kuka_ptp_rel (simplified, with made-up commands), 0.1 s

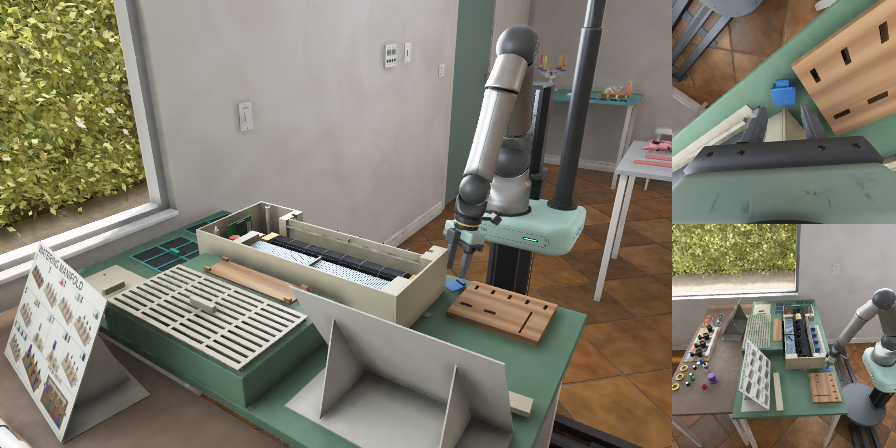R joints -14 24 -12 139 -4 10 -143, 403 -5 51, 15 -9 -98, 51 86 0, 48. Torso joints 498. Base. Camera 1522 414 688, -74 -54 -40, -58 82 -2

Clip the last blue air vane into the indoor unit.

PTP_REL {A1 0.12, A2 0.55, A3 0.15, A4 -0.04, A5 0.01, A6 -0.49, A7 0.06}
